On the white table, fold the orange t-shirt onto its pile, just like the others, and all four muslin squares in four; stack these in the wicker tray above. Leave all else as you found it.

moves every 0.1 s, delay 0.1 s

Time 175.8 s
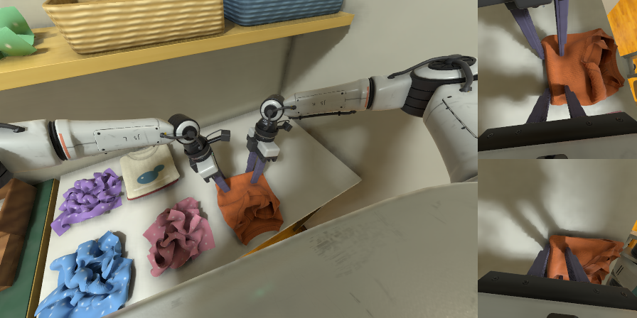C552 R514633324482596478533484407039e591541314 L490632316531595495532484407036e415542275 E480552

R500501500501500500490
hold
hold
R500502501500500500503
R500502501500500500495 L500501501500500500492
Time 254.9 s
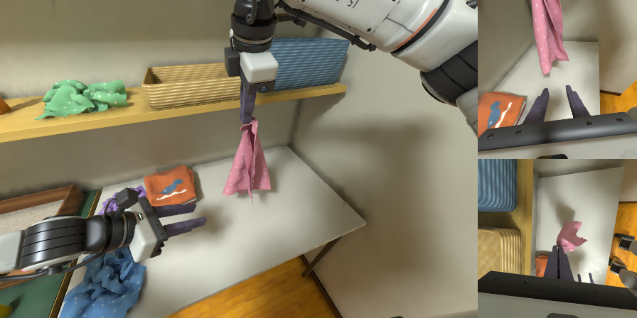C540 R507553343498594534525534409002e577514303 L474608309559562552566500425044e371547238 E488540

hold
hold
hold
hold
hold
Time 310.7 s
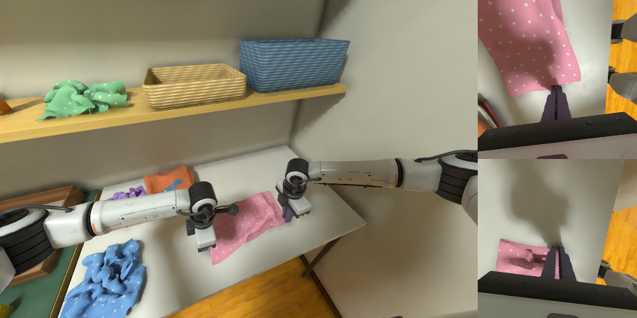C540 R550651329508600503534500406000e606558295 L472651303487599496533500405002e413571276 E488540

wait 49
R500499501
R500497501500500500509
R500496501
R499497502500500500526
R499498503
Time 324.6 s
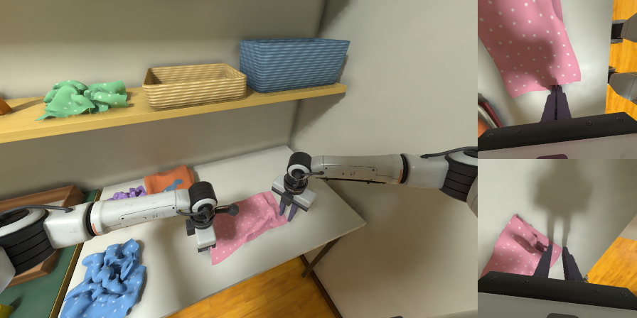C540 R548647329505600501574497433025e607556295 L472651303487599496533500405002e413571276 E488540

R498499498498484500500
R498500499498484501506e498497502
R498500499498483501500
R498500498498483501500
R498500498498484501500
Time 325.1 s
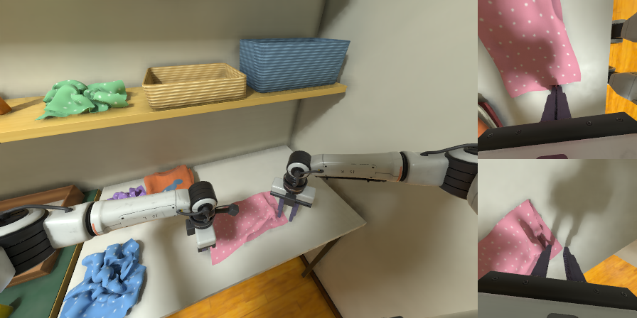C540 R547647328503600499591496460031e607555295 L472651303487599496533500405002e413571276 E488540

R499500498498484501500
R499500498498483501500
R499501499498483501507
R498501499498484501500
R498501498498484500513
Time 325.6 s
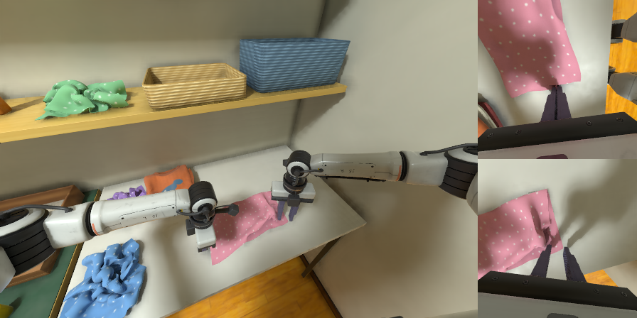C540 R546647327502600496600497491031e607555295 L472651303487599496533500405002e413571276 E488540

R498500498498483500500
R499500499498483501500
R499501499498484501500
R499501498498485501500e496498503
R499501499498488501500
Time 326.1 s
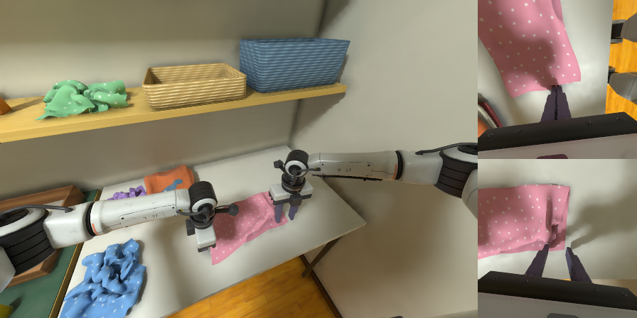C540 R545647326503600493597499523044e605555296 L472651303487599496533500405002e413571276 E488540

R499500500499491501500
hold
hold
hold
R498502498
R497504496
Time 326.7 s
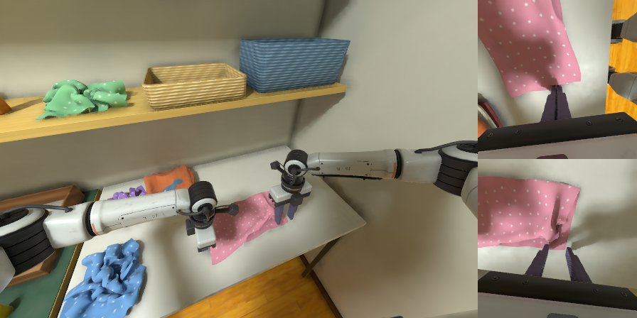C540 R545647326503600492594500533044e605554297 L472651303487599496533500405002e413571276 E488540

R496506495
R496507496
R498508497
R500507499
R500505500
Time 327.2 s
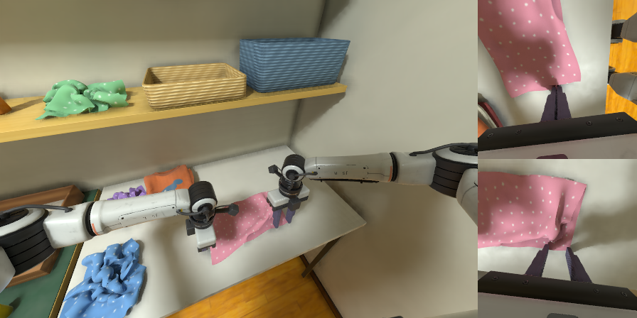C540 R543650323503600492594500533044e604556297 L472651303487599496533500405002e413571276 E488540

R500504501
hold
hold
R501502500500500499490
hold
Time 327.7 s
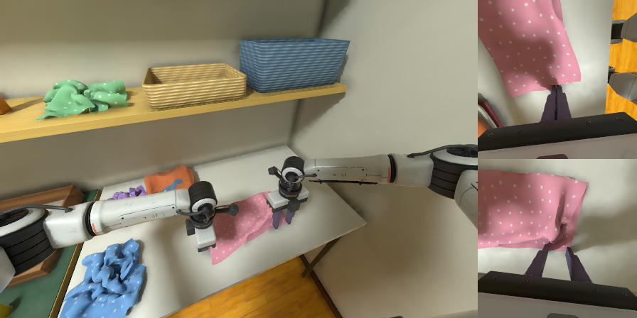C540 R543651324503600492594500533044e604556297 L472651303487599496533500405002e413571276 E488540

hold
hold
R501502500499500500500
hold
hold
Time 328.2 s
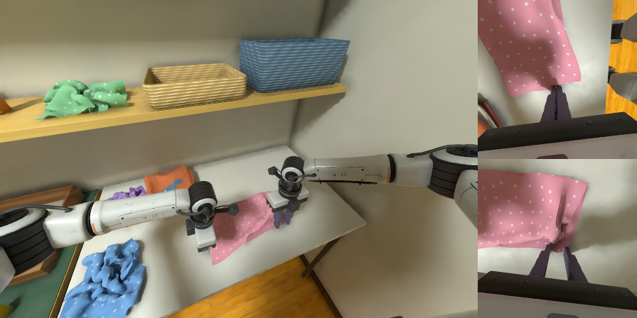C540 R543651324503600492594500533034e603556297 L472651303487599496533500405002e413571276 E488540

R501502500500500500490
R500502500500500500490
hold
hold
R501502500500500499491
hold
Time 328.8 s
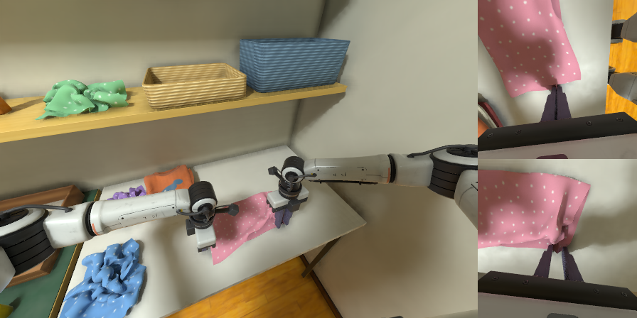C540 R543651324503600492594500533024e604556297 L472651303487599496533500405002e413571276 E488540

hold
hold
R501502500500500500492
R501502500500500500492
R502502500499500500503
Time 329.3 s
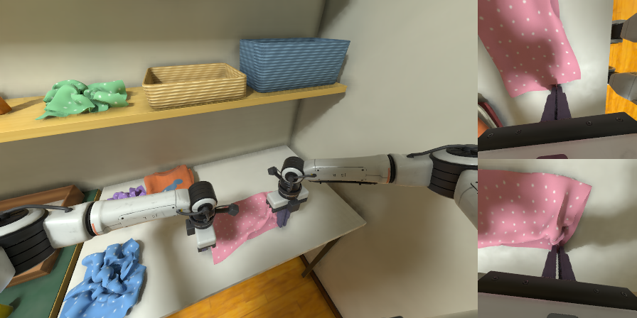C540 R543651323503600492594500534006e603556297 L472651303487599496533500405002e413571276 E488540

R502502500499500499495
hold
hold
hold
hold
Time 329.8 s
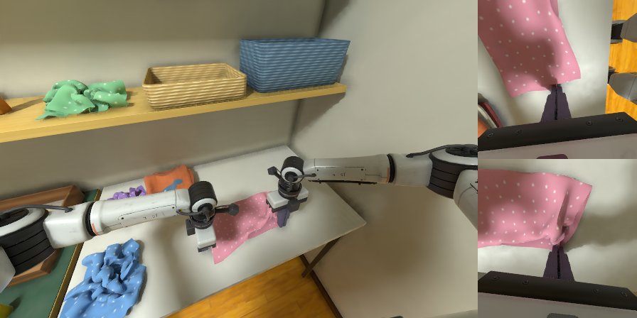C540 R543651323503600492594500534003e603556297 L472651303487599496533500405002e413571276 E488540

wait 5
R501500501500501500500 L499502499500500501500
R501497501501502500500 L499500499500501501500
R500493502502503500500 L499495500501502501500
R499489502502503500500 L499490501502503501500
R498486502502502500500 L500487502502503501500
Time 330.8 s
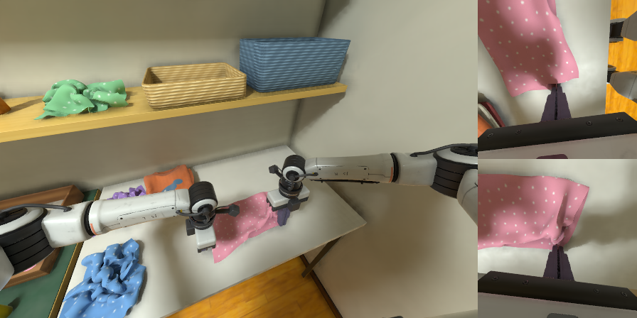C540 R543650324502600493595500531003e604556297 L472650303487599497531502405002e413570276 E488540

R498484503502502501500 L500486502502502501500
R497481505503501501500 L498482503503500502500
R495479507504499501500 L497479505504499502500
R494476509505499501500 L497476507504499502500
R494474511505499502500 L496474507504499502500
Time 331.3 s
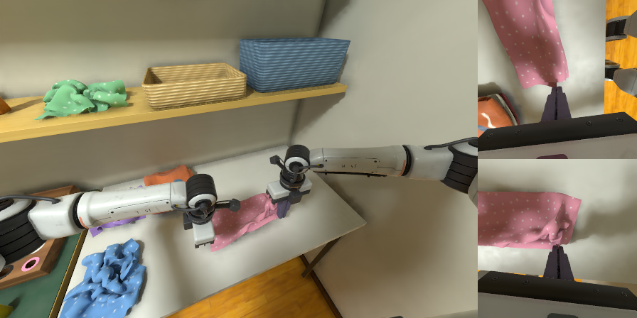C540 R541639327500600500595500530003e606552296 L471640305484599504529509405002e412566277 E488540

R494473510504499502500e502485500 L496472506504499502500
R495471508504499501500 L496471506505498501500
R496470505504499501500 L496471504505498501500
R497471502504499501500 L497471502504499502500
R497470501504499502500 L498469500504500502500e500477503
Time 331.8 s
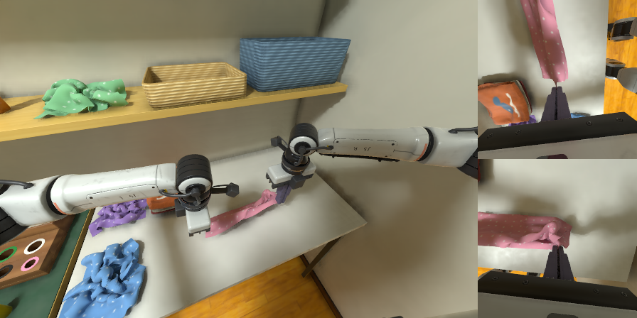C540 R538622331498600509595500531003e608544295 L469623308481597513531518407002e410557278 E488540

R497469501504499502500 L498468499504500502500e497470502
R497468500504499501500 L497468499504499502500e499467502
R497468499504500501500 L497469498503499502500e499466500
R497468500504500501500 L498468498503500501500e499465498
R497468500503499501500 L498467498504499501500e499463496
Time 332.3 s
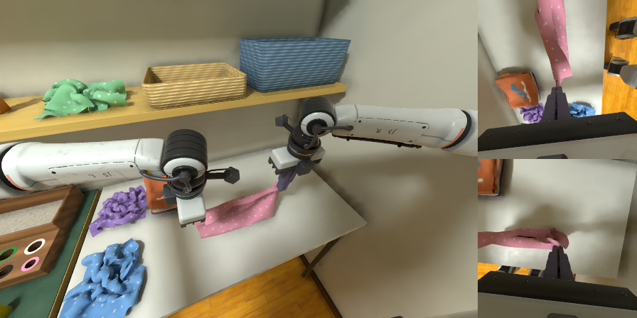C540 R537605331494598517595500533003e610538293 L468606308478596520531526409002e409541279 E488540

R497469499503499501500 L498469497503499502500e500469496
R498471498503500501500 L499471497502500502500e501471495
R499472498502500501500 L500472496502500501500e501470493
R500473496 L500472495e501475493
R501473494501500500500 L501473493e501476492
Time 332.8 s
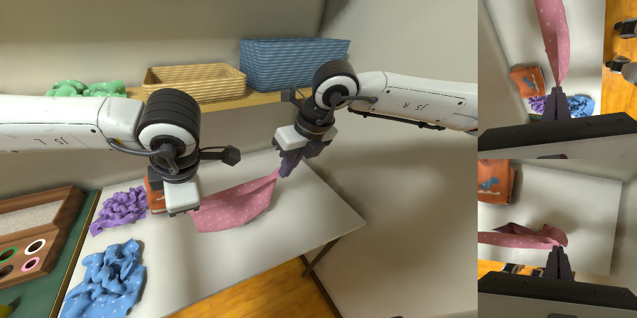C540 R535590330493597522594500534003e611532291 L467591306476594525531532410002e409524276 E488540

R501474493 L501474492501500500500e502473490
R502474491 L502474491501500501500
R503475489501500501500 L503475490
R503476489 L503476490e503480491
R503477489 L503477490501500500500e503474487
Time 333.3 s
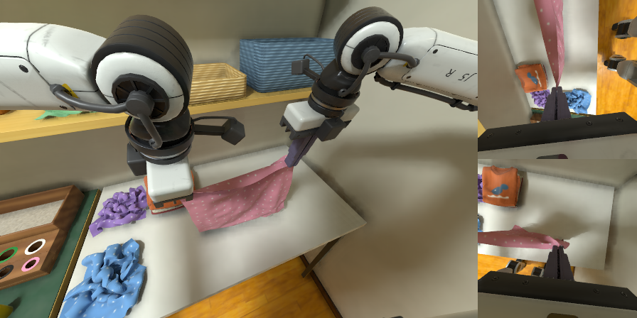C540 R536575326492597524594500534003e612527289 L468576301476593526531533411002e410512272 E488540

R502481490 L503482491e503481490
R502488493500500500500 L502488494
L500494498
R500499500
L500500500
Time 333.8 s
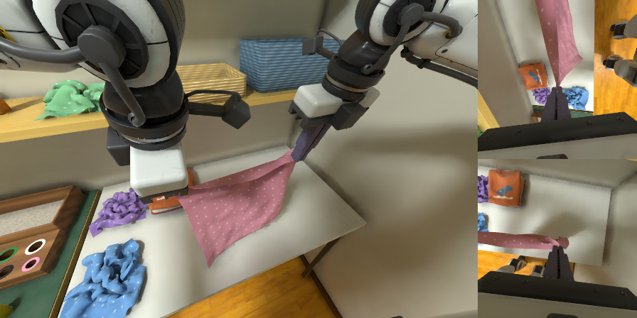C540 R538567321491597524594500534003e613524287 L469567297476593527531534411002e411504268 E488540

hold
hold
hold
hold
hold
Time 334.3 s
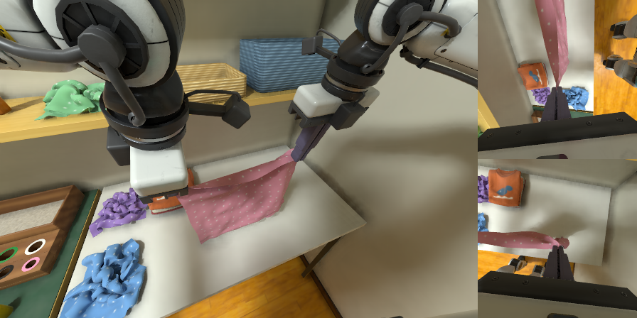C540 R537567321491597524594500534003e613524287 L469567297476593527531534411002e411504268 E488540

hold
hold
hold
L500500500501500500500
hold
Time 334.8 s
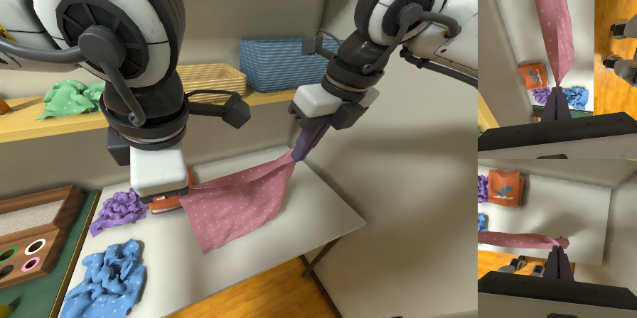C540 R537567321491597524594500534003e613524287 L469567297476593527531534411002e411504268 E488540

hold
hold
hold
hold
hold
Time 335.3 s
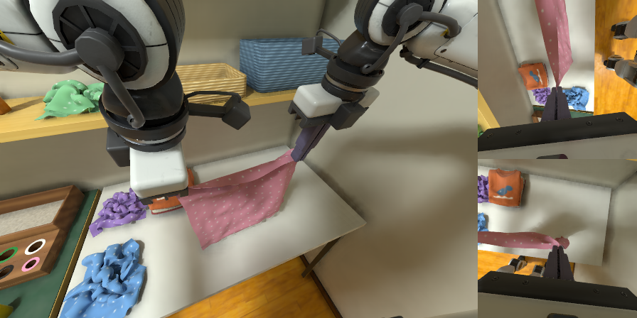C540 R537567321491597524594500534003e613524287 L469567297476593528531534411002e411504268 E488540

hold
hold
hold
hold
hold
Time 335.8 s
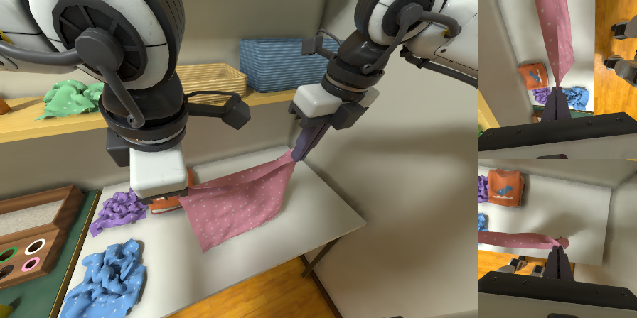C540 R537567321491597524594500534003e613524287 L469567297476593528531534411002e411504268 E488540

hold
hold
hold
hold
hold
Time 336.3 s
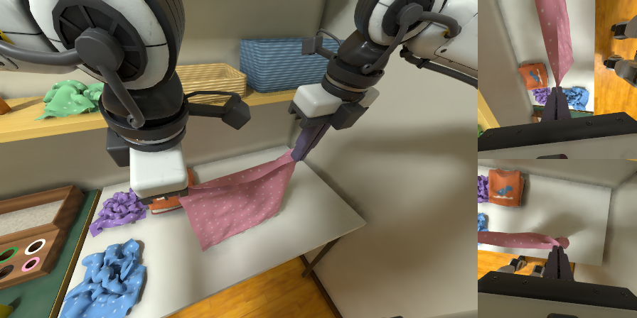C540 R537567321491597524594500534003e613524287 L469567297476593528531534411002e411504268 E488540

hold
hold
R501497500501500500500 L500497500
R501493500502500500500 L499493500501500501500
R501489500502500501500 L499490499502500501500e501491494
R502488500503500501500 L498488499503500501500e501488491
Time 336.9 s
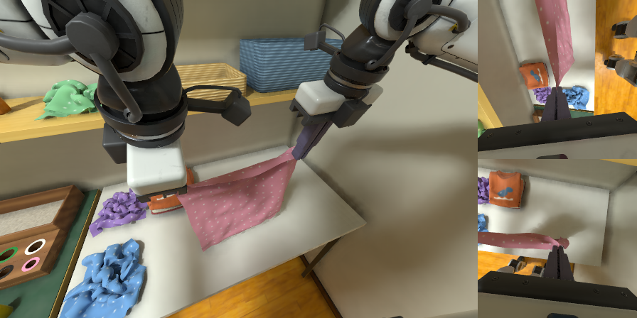C540 R538565321491596525594500534003e613523287 L469566297475593528531535412002e411503267 E488540

R502487501503500501500 L498487499503500501500e501486489
R502487501503500501500 L498487499503500501500e502486489
R502490501 L498490500
R502494501501501500500 L498494500501499501500
R501497501 L498497500
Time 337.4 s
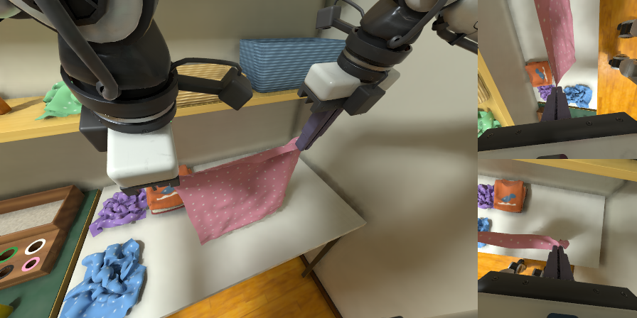C540 R538558322489595530594500534003e614522286 L468559297474591533530540414002e411497262 E488540

L499499499500500501500
hold
hold
hold
hold
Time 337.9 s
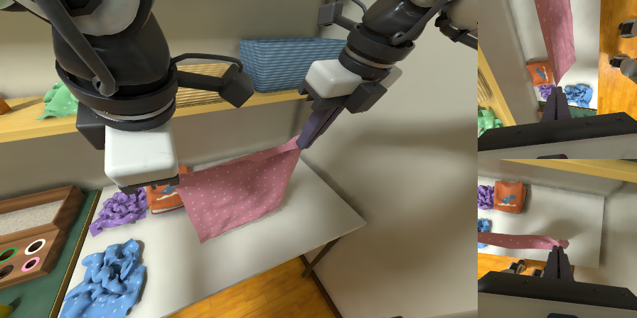C540 R538558322489595530594500534003e614521285 L468558297474590534530541414002e412496262 E488540

hold
hold
hold
hold
hold
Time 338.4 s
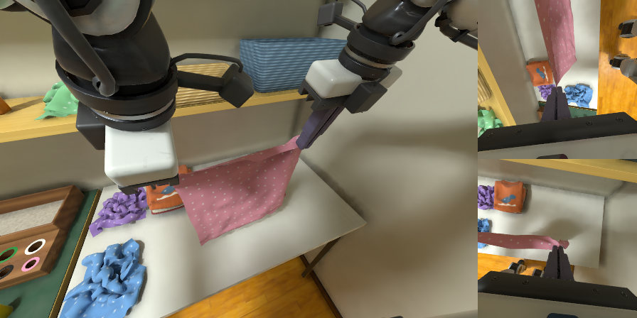C540 R538558322489595530594500534003e614521285 L468558297474590534530541414002e412496262 E488540

hold
hold
R501501500500504501500 L499501500
R501501500499508503500 L499502500
R501502500498512504500 L499503499499500500500
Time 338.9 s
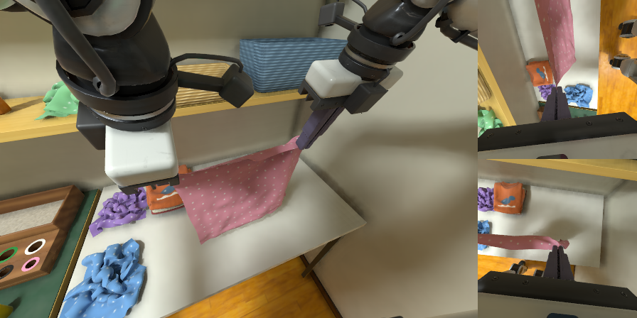C540 R538558322489595530595502530003e614521285 L468559297474590534530541414002e412496262 E488540

R501503500497515505500 L499503499
R501503500497516505500 L499503499498500500500
R502503500497516505500 L499503499
R502503500496517505500 L499503499
R502504500496517505500 L499503499498499500500
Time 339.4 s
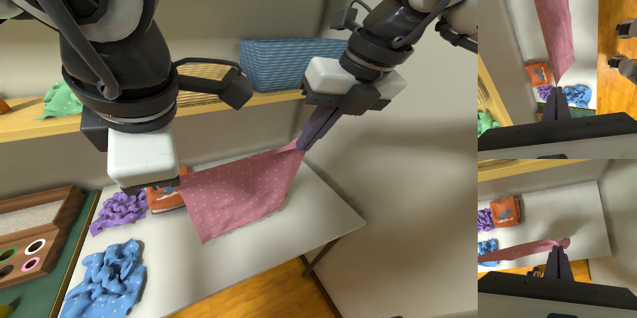C540 R538559321487595529599511506003e615522285 L468560297475591532530539413002e411497262 E488540

R502504500497517505500 L498503499
R502503500497517505500 L498503499
R502503500497517505500 L498503498499500501500
R502503500497517505500 L498503498498500501500
R502503500497517505500 L498504498
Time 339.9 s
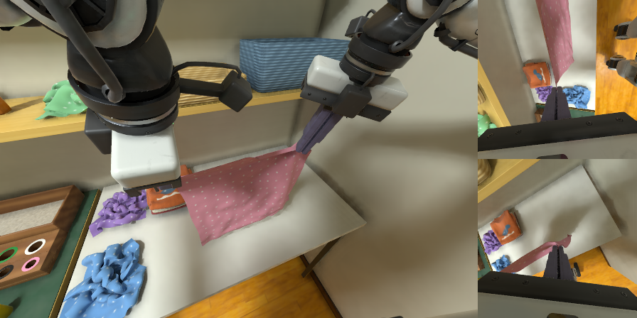C540 R538560321485595527593523472003e616523284 L469561297476592531530537412002e411498263 E488540

R503503501497517505500 L498504499498499501500
R503503501497517504500e503498496 L498503499
R503503501497516504500 L497503498498500501500
R503502501498513503500 L497503498
R503502501499510502500 L497502499499499501500
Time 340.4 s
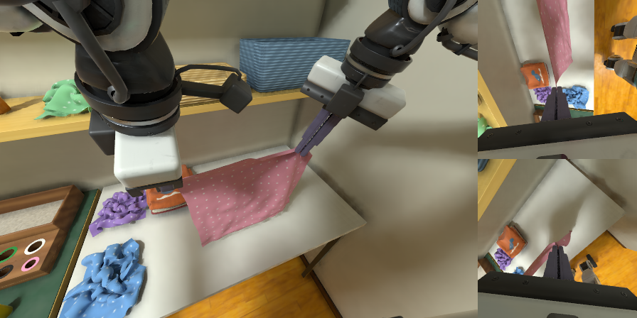C540 R538561320483595525579529446003e617523283 L469562296476593529530535411002e411498264 E488540

R503501501499506501500 L497502499499499501500
hold
hold
hold
hold
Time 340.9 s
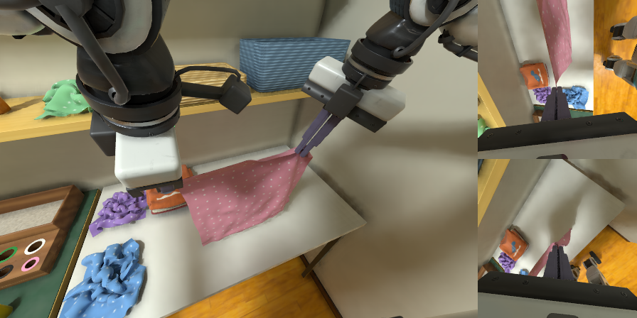C540 R538562320482595525575530441003e618523282 L469563296477593528531535411002e411499264 E488540

hold
hold
hold
hold
hold
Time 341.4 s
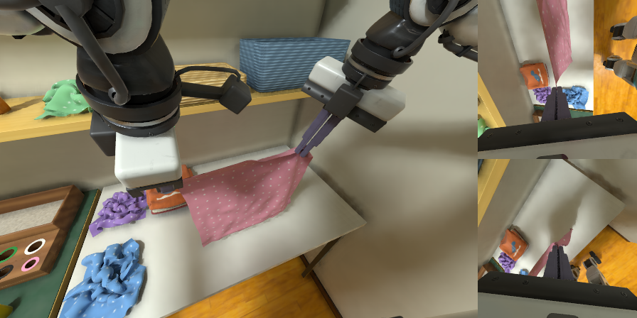C540 R538562320482595525575530441003e618523282 L469563296477593528531535411002e411499264 E488540

hold
hold
hold
hold
hold
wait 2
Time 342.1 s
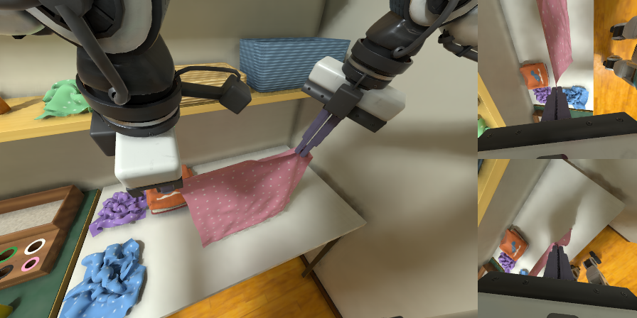C540 R538562320482595525575530441003e618523282 L469563296477593528531535411002e411499264 E488540

R502500510502501499500 L497500507500499502500
R501500518503501500500 L496500516502499502500
R500501526504502500500 L496501524503500503500
R499501531505502501500 L496501530504500503500
R499501532505501501500 L496501531504499503500
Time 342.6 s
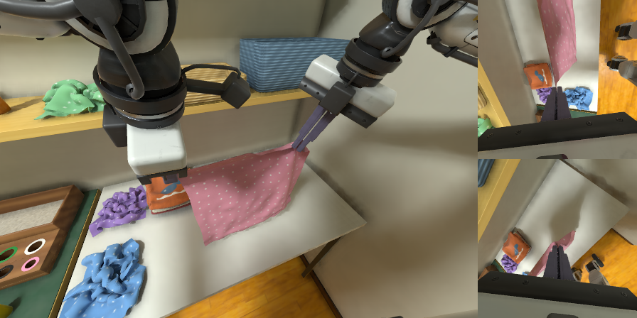C540 R538562327481594528574533442003e617524284 L469562303475592531530538412002e412499265 E488540

R499500531506501501500 L496501530505499503500
R498501530506501501500 L496501529505500503500e506500504
R498501529505501501500 L496501527505500503500
R498501528505501501500 L496501526504500502500
R498501527504501501500 L495502526503500502500
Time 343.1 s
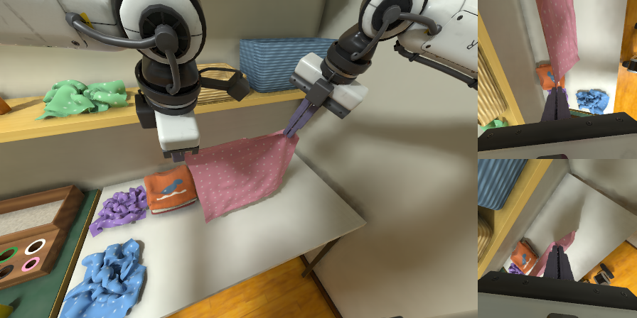C540 R536562341479591536573539444003e614525287 L468563318472588538529545416002e416501268 E488540

R497501527504501501500 L494502526503500502500
R497502527504500501500e493500506 L494502526504500502500
R498502526504500501500e494500505 L495502525
R498502525503501501500e494500505 L495502523503500501500
R498503521503501501500 L496503520503500502500
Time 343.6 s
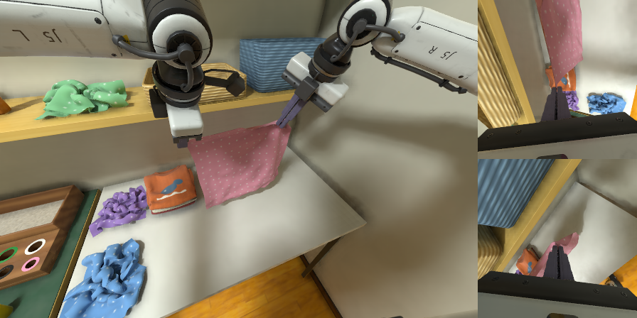C540 R534563357476588542572545447003e611526290 L466563333470585543528551419002e418504271 E488540

R499503517504501501500 L496503516503499502500
R501504512 L497504511503499501500
R502505508 L499506506
R502508505 L499508503
R502511503500501499500 L499510502499500500500
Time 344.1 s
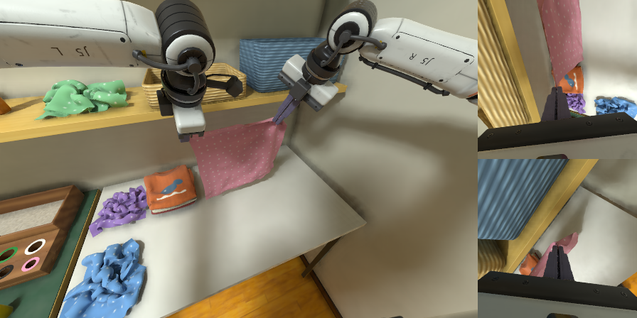C540 R533564364475586545571548449003e609527292 L465565341469583547528555421002e420505273 E488540

R503513502499501499500 L500513501498500500500
R503514501498500499500 L499514501498500500500
R503515500498500499500 L499515499498499500500
R503515497497501498500 L500516496497499500500
R505516492497501498500 L502517491496500499500
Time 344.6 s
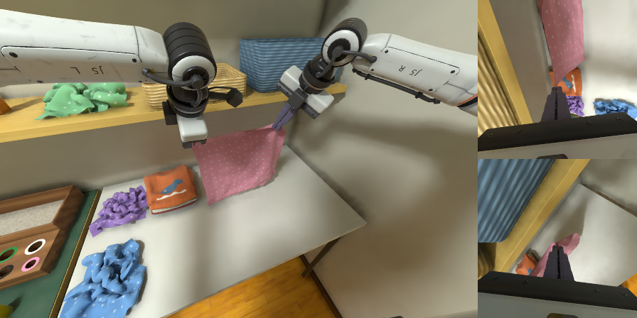C540 R534571365476587543572546448003e609529292 L466572341470584545528553420002e420509275 E488540

R506518488497501498500 L503518487496500499500
R507519485496501498500 L504519483496500499500
R509520483495501498500 L505520481495499499500
R509520482495501498500 L505520480495499499500
R509520481495501498500 L506520480495500499500
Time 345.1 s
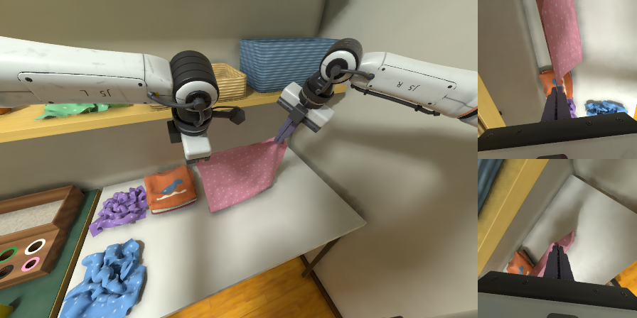C540 R536579359479590538573541445003e611532291 L468580335472587540529547417002e419512276 E488540

R509521481495500498500 L505521480494500499500
R509521481494500497500 L505521480493499499500
R509521480493501497500 L506522479493499499500
R510521480494501497500 L506522478493500498500e501506503
R510521479494500497500 L506521478493500498500e500507503
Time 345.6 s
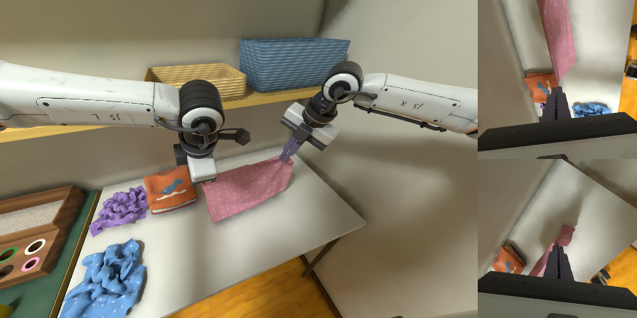C540 R540591347482594528574532441003e615535288 L472592324475592530531537412002e419516278 E488540

R510520480493501497500 L506519478493500498500
R509518481494501497500 L506519479494500499500
R509517481494501497500 L506518480494499499500
R509517481494501497500e504500496 L506516480494499499500
R509516482495500497500 L505516480494500498500
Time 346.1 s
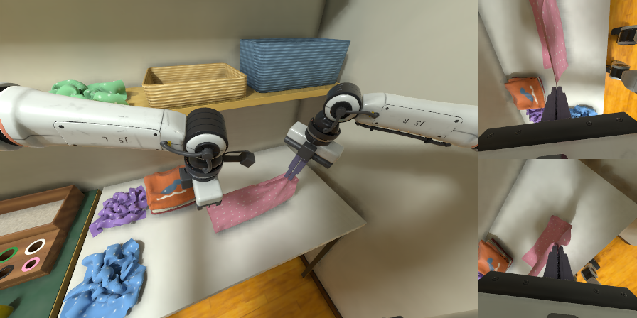C540 R544600337485597518575523438003e618538286 L475601314479595521531527409002e420521280 E488540

R509515483495500498500 L505515480494500498500
R509514483494501498500 L505514482494500499500
R507511486495501497500 L504511485495500500500
R505508491 L502508489496500500500
R503504496499500499500
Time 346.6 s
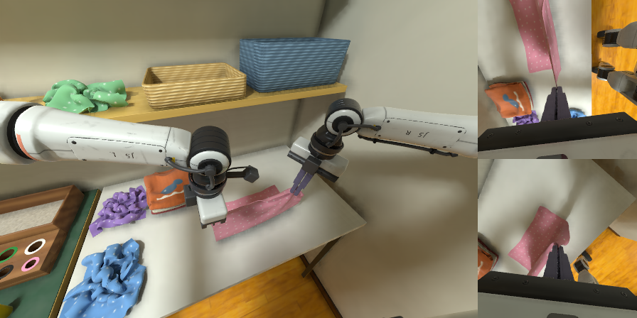C540 R547608327489599508576513436003e620539284 L479609304482598511532516407002e420525281 E488540

L499502497
hold
R502501500
hold
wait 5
R503504502500504499500 L500504500
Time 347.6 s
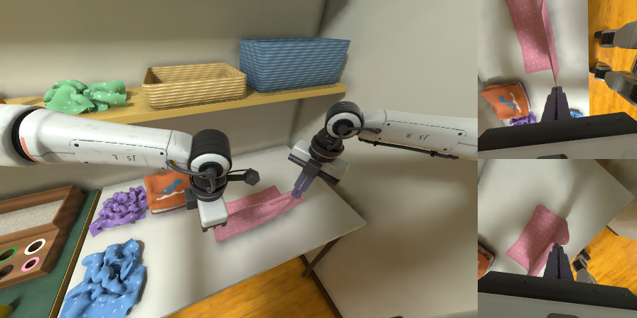C540 R548609326489599507576513436003e620539284 L479610302482598509532514406002e420526281 E488540

R503507504500507500500 L501508502
R503510507499509500500 L501511504
R502512511499511501500 L500512508
R499513515500511501500 L498513513
R497513519500511500500 L496513517
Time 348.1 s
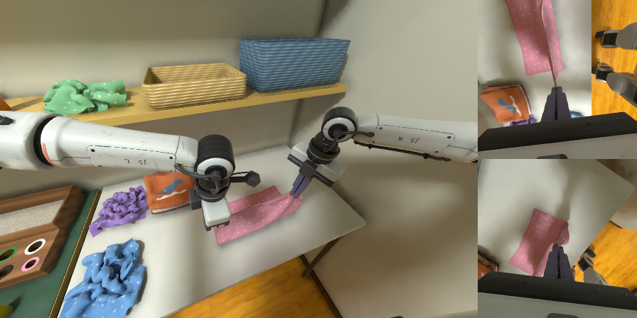C540 R548613329488599507567513427003e619541284 L480614305482598509532514406002e421528282 E488540

R496513520500510500500 L495514518
R496514520500509501500 L494515518
R496517520500509501500 L493516517
R496518520500509500500 L494518517499500500500
R496519519499508500500 L493520517
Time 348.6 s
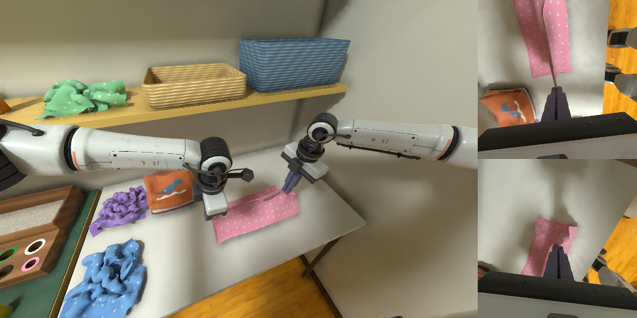C540 R545622340488599508552513416003e614544290 L478622315482598508532514406002e423534284 E488540

R496520519499507500500 L493520517499500500500
R495520519499507499500 L493519517499500500500
R495519518499507499500 L492519516499500500500
R495518518499506499500e483504511 L492518516498500500500
R496518517499505499500 L493518516498500500500
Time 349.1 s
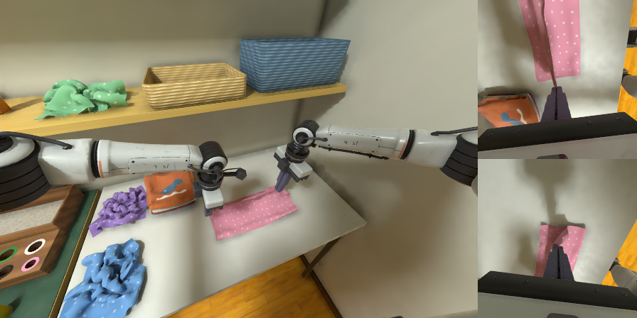C540 R542632350488599506541510409003e606548297 L475632325483598506533511406002e424541285 E488540

R496517517499505499500 L493518515498500500500
R496517516498505499500 L493517514498500500500
R496515515498504499500 L493516513498500499500
R497515514498502498500 L493515513498500499500
R497514514498501498500 L494514512498500500500
